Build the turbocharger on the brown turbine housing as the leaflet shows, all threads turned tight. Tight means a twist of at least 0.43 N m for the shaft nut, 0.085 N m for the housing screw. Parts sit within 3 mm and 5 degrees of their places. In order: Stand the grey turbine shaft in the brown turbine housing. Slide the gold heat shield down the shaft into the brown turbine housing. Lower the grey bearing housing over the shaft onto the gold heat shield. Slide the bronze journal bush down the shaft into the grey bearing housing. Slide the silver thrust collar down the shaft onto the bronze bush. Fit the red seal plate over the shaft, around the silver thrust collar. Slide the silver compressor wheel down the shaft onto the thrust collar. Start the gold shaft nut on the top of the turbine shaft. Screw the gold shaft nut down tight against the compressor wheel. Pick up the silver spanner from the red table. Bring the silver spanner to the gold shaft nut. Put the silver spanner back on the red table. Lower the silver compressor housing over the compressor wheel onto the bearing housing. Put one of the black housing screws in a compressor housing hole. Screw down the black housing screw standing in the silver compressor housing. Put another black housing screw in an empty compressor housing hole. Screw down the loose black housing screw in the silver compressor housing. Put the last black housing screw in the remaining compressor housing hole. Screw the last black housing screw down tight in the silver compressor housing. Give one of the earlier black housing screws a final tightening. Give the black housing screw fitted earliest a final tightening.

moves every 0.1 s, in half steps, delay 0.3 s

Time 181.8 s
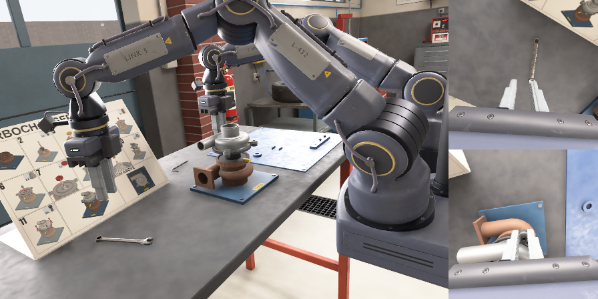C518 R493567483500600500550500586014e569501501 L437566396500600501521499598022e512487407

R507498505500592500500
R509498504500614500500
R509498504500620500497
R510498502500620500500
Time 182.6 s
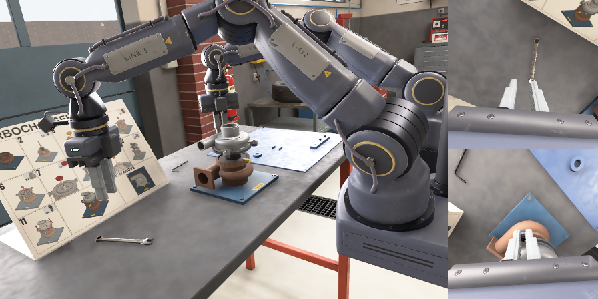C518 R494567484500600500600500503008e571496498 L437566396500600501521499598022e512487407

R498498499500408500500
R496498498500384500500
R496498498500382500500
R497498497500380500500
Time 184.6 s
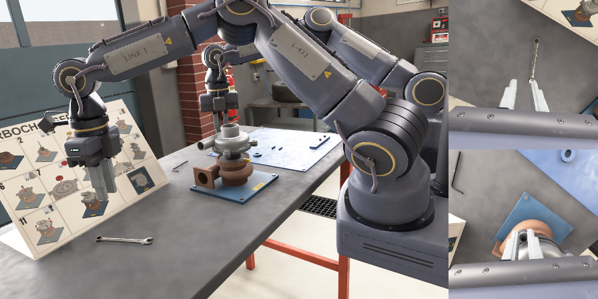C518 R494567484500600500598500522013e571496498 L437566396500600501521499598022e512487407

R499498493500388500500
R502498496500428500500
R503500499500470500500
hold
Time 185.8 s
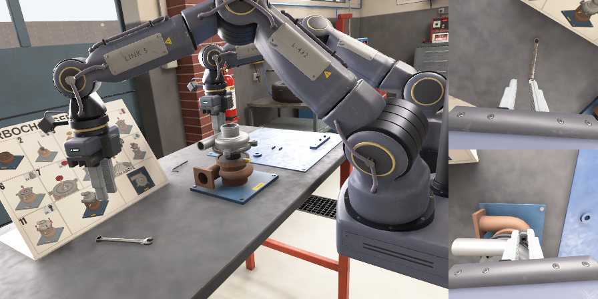C518 R493567483500600500567500574009e569500501 L437566396500600501521499598022e512487407

R510498502500612500505
R508498501500570500500
R504498500500514500500
R500498500500452500500
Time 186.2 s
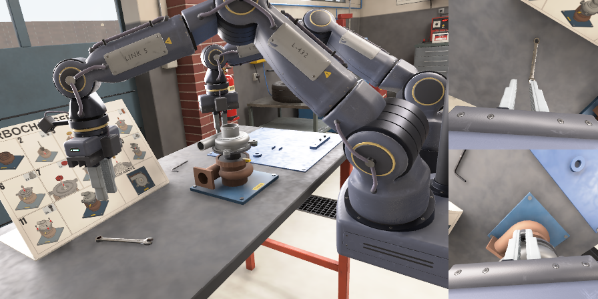C518 R494567484500600500600500502008e571496498 L437566396500600501521499598022e512487407

R498498499500408500500
R496498498500386500500
R497498497500382500500
R498498495500380500500
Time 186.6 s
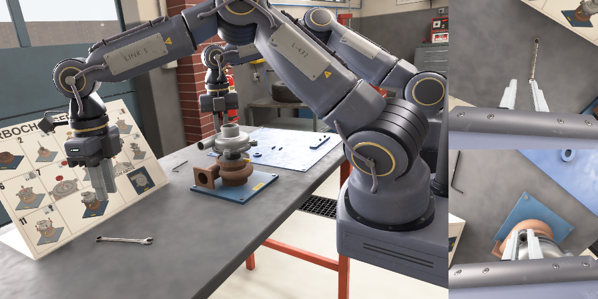C518 R494567484500600500597500523013e570497499 L437566396500600501521499598022e512487407

R498498495500390500493e492514503
R499500497499432502500
R503498499499486502500
R505498504500548500500
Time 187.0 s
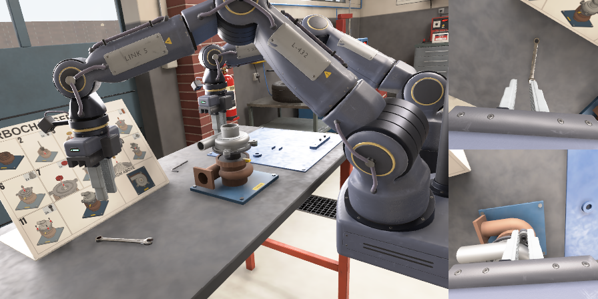C518 R493567483501600500550500587013e569501501 L437566396500600501521499598022e512487407

R507498505500592500500
R508498506500612500500
R509496504500618500500
R510496502500620500500
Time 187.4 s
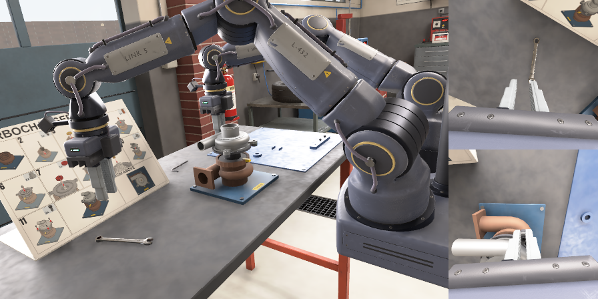C518 R493567483500600500567500574008e569500500 L437566396500600501521499598022e512487407

R510496502500612500505
R508496501501568498500
R504496500501514498500
R500496500500452500500
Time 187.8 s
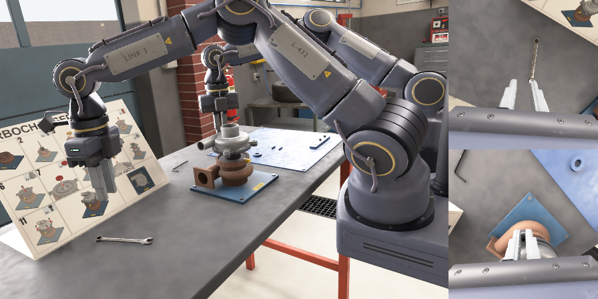C518 R494567484500600500600500502008e571496498 L437566396500600501521499598022e512487407

R498498499500408500500
R496500498500384500500
R496500498500382500500
R497500497499382502500
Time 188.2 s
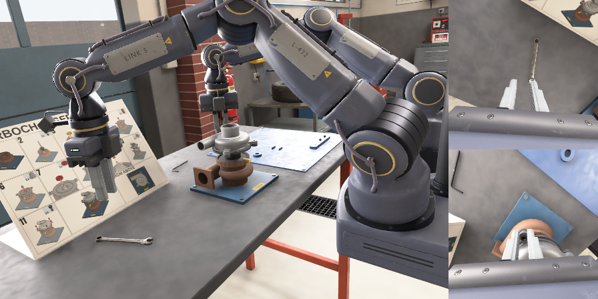C518 R494566484500600500597500523013e570497499 L437566396500600501521499598022e512487407

R500498496499390502493
R502498496500432500500
R501498498500484500500
R504498502500548500500
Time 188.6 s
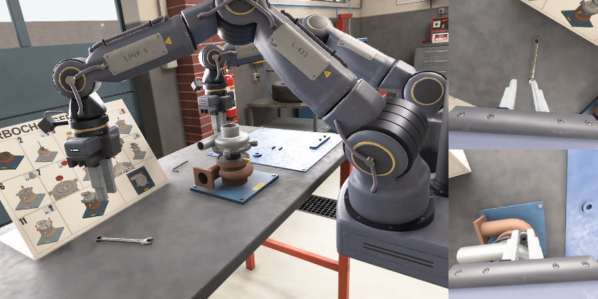C518 R493567483500600500550500586013e569501502 L437566396500600501521499598022e512487407

R507498505500592500500
R508498506500616500500
R509498504500620500500
R509498504500620500500e506478481
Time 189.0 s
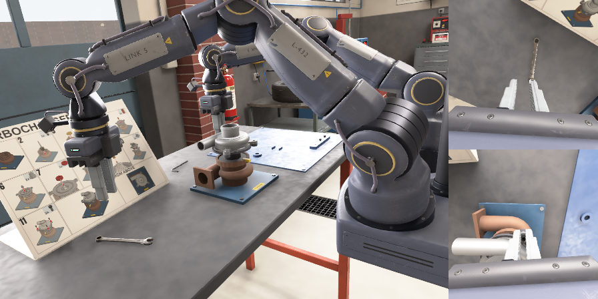C518 R493567483500600500567500575008e569500501 L437566396500600501521499598022e512487407

R510498502500610500505
R508498501502570501500
R504498500502516501500
R502498501500452500500
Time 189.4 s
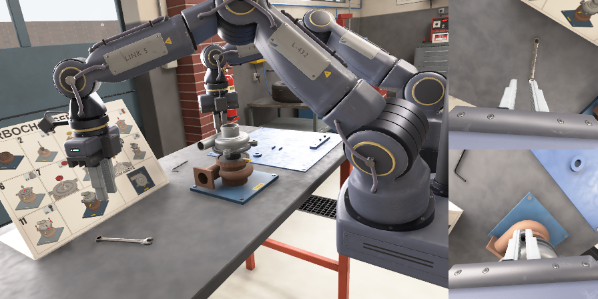C518 R494567484500600499600500503008e571496498 L437566396500600501521499598022e512487407

R498498499500408500500
R496500498500384500500
R494498498500380500500
R497498497500382500500
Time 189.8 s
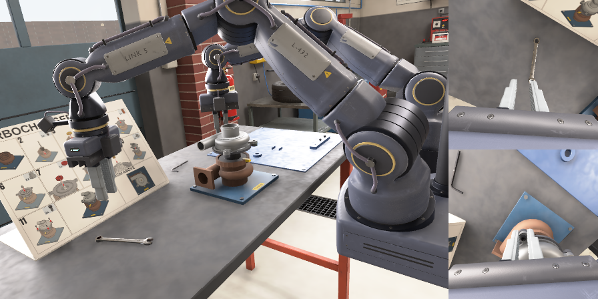C518 R494567484500600500598500522013e571496499 L437566396500600501521499598022e512487407

R498498495502390501500
R502500496502426501500
hold
hold
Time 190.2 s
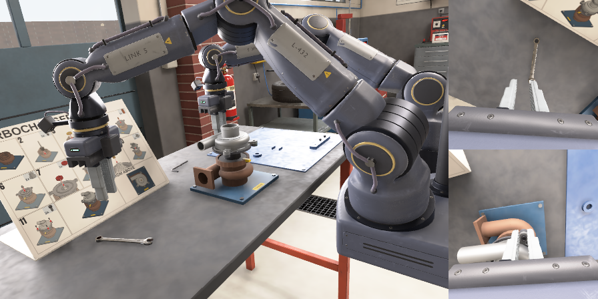C518 R493566483500600500550500586013e569501501 L437566396500600501521499598022e512487407

hold
R502498501499504502493
R504498502499516502500
R505498504498554499500
R507498505498592499500
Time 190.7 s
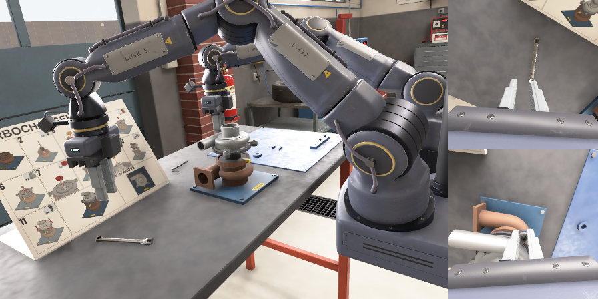C518 R493567483500600501538499592013e569501501 L437566396500600501521499598022e512487407

R508498506500612500500
R509498504500618500500
R510498502500618500500
R510498502500612500505
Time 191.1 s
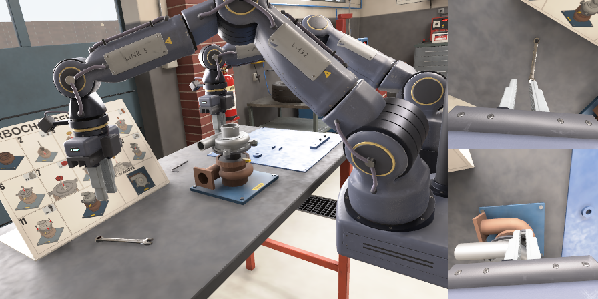C518 R493567483500600500575500566008e570499500 L437566396500600501521499598022e512487407

R508498501501570498500
R504498500501516498500
R500498500500452500500
R496498498499406502500
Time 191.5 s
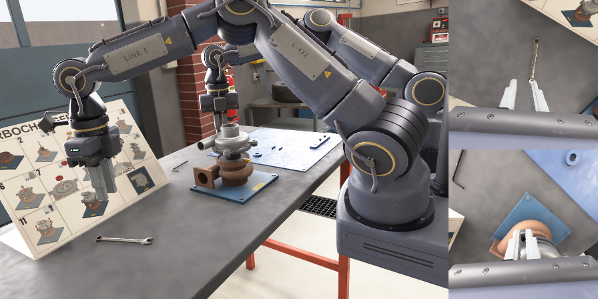C518 R494567484500600500600500495009e571496498 L437566396500600501521499598022e512487407

R496498498500384500500
R497498497500382500500
R498500495500382500500
R499500497499390502493
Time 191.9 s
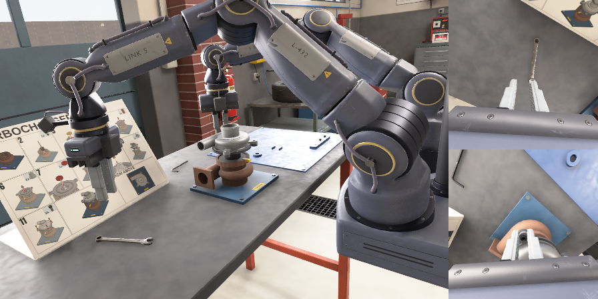C518 R494567484500600500594500533013e570498500 L437566396500600501521499598022e512487407

R499500497499430502500
R503498499500486500500
R506498502500548500500e500488489
R507498505500592500500
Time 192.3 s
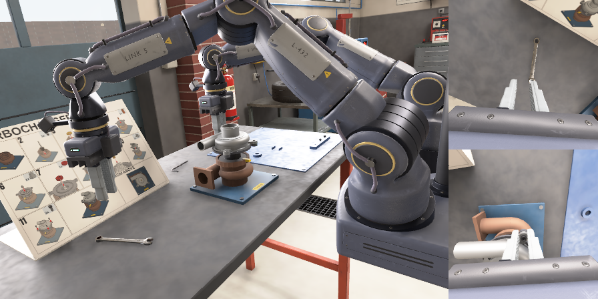C518 R493567483500600500544500590012e569502502 L437566396500600501521499598022e512487407

R509496504500612500500
R509496504500618500500
R510496502500620500500
R511496500500610500505
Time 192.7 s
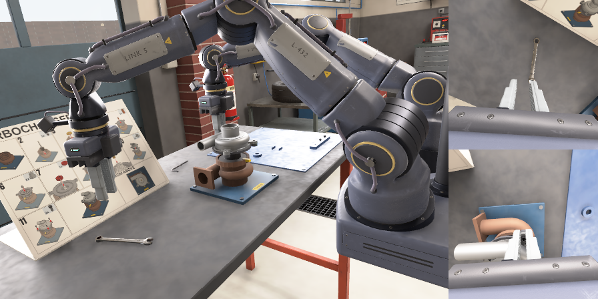C518 R493567483500600500574500567009e570499500 L437566396500600501521499598022e512487407

R509496499500570500500
R504496500500514500500
R500498500500452500500
R497500501500408500500
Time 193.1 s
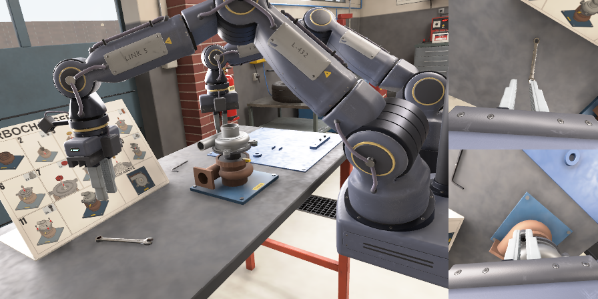C518 R494567484500600500600500495009e571495498 L437566396500600501521499598022e512487407

R496500498500384500500
R496498498502380501500
R496500494502380501500
R498498495500390500493
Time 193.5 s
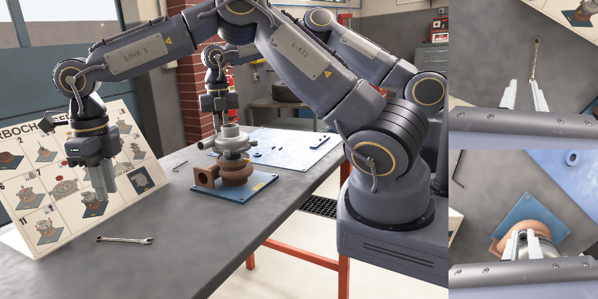C518 R494567484500600500595500533014e570498500 L437566396500600501521499598022e512487407

R501498498500432500500
R502498501500486500500
R506498502500548500500
R507498503500592500500
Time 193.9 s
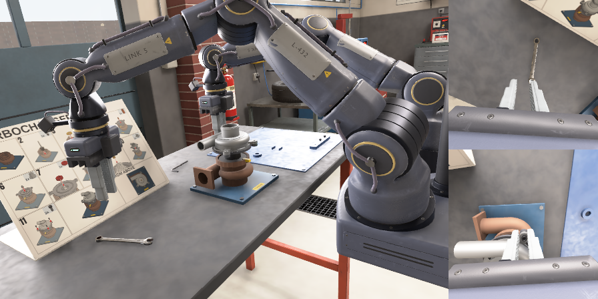C518 R493567483500600500543500590014e569501502 L437566396500600501521499598022e512487407

R509498504500614500500
R509498504500618500500
R510498502500618500500
R511498500500612500505
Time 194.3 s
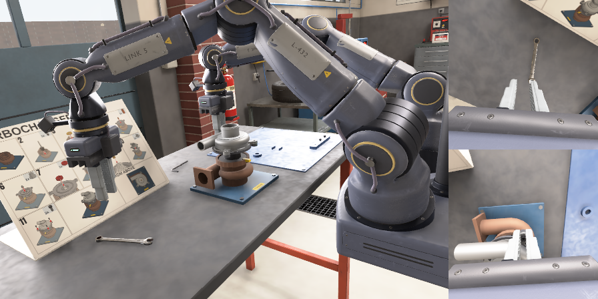C518 R493567483500600500574500567009e570499500 L437566396500600501521499598022e512487407

R507498499500568500500
R504498500500514500500
R500498500500456500500e496506500
R497498501500414500500
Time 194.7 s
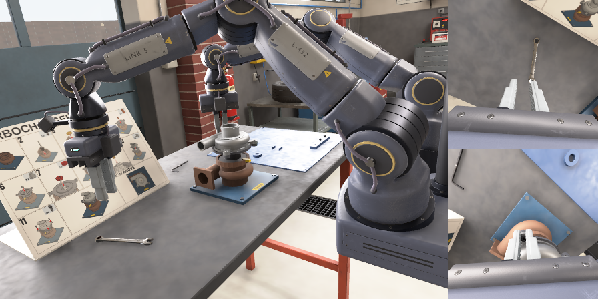C518 R494567484500600500600500494011e571496498 L437566396500600501521499598022e512487407

R496498498500392500500
R499500497499390502500
R500500496499388502500
R500498496500398500500
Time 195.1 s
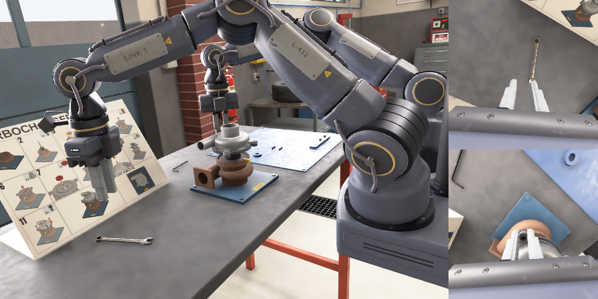C518 R494566484500600500595500530014e570498499 L437566396500600501521499598022e512487407

R501498498500434500500
hold
hold
hold
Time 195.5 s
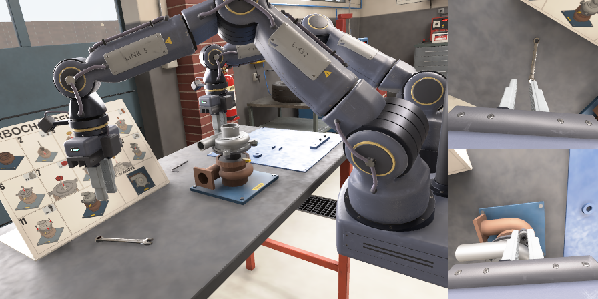C518 R493567483500600500550500586014e569501501 L437566396500600501521499598022e512487407

R502498501500504500486
R504498502500512500500
R504498502500546500500
R506498502500580500500
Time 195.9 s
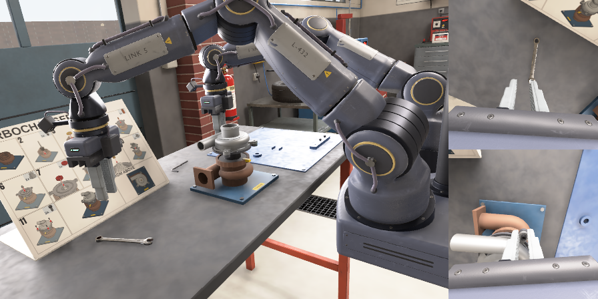C518 R493567483500600500547500588014e569501502 L437566396500600501521499598022e512487407

R507498503500600500500
R508498501500602500500
R508498501500602500500
R508498501500596500510
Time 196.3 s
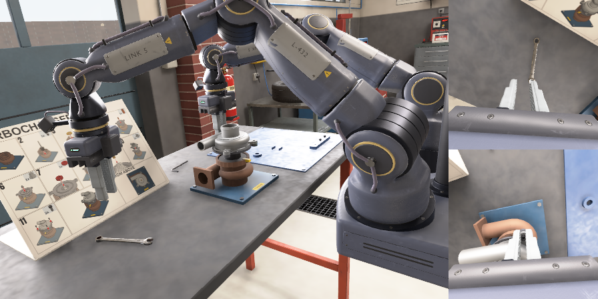C518 R493567483500600500582500558008e570499500 L437566396500600501521499598022e512487407

R506498500500560500505
R504498500500514500500
R501498498500458500500
R500498500500420500500
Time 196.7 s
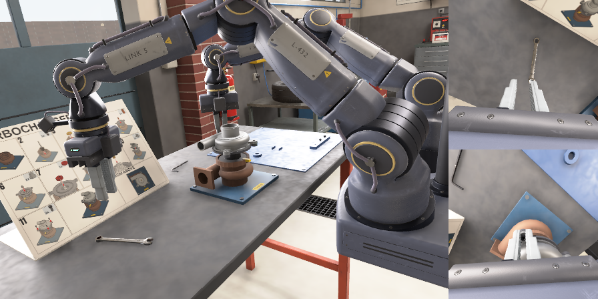C518 R494567484500600500600500500008e571496499 L437566396500600501521499598022e512487407

R498500499500400500500
R498500499500398500500
R499498497500398500500
R501498498500406500487
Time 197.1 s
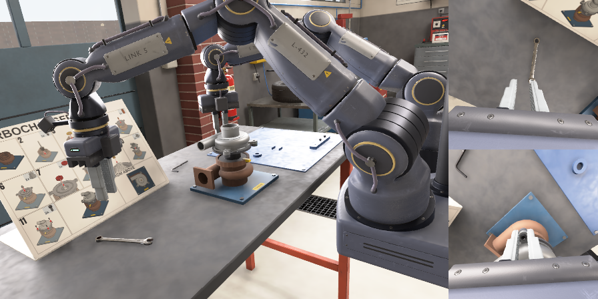C518 R494567483500600500590500544013e570498500 L437566396500600501521499598022e512487407

R501498498499442502500
R503498499499488502500
R504498502500542500500
R506498502500580500500e502484486
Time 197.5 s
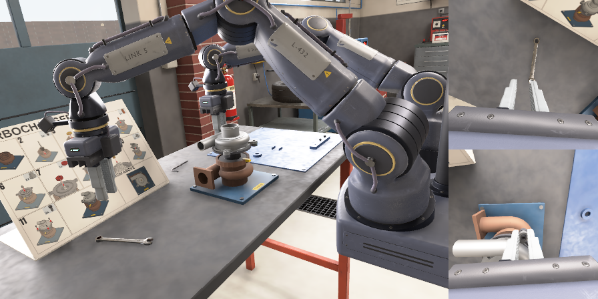C518 R493567483500600500548500587013e569501502 L437566396500600501521499598022e512487407

R507498503502598501500
R507500503500604500500
R508500501500602500500
R508500501500594500510
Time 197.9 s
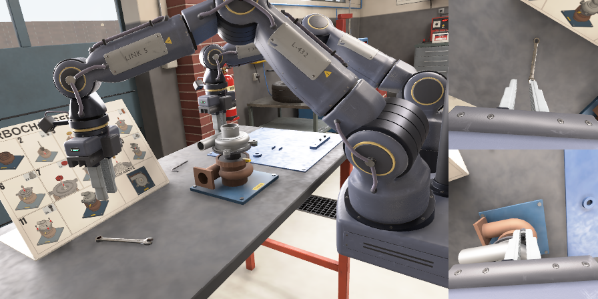C518 R493567483500600500582500558008e570498500 L437566396500600501521499598022e512487407

R506500500500560500505
R504500500500514500500
R502500501500460500500
R500498500500420500500
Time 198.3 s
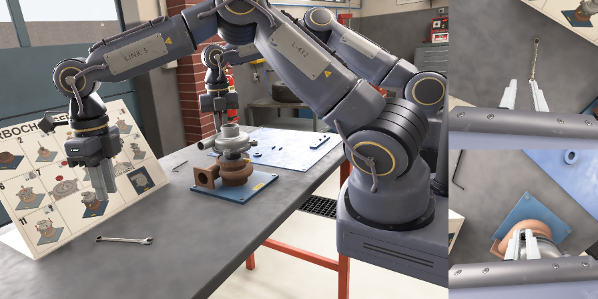C518 R494567483500600500600500500015e571496498 L437566396500600501521499598022e512487407

R498498499500400500500
R496498498500396500500
R497498497500396500500
R499498497500406500487
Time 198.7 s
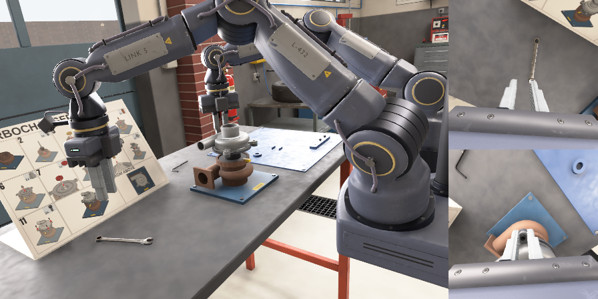C518 R494567483500600500590500543013e570498500 L437566396500600501521499598022e512487407

R503498499500442500500
R503498499499486502500
R506498502499542502500
R507498503500580500500
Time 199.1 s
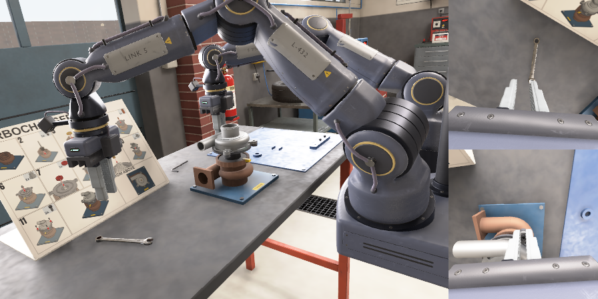C518 R493567483501600500548500588008e569501501 L437566396500600501521499598022e512487407

R507498503500598500500
R507498503500604500500
R508498501500604500500
R508498501500594500510
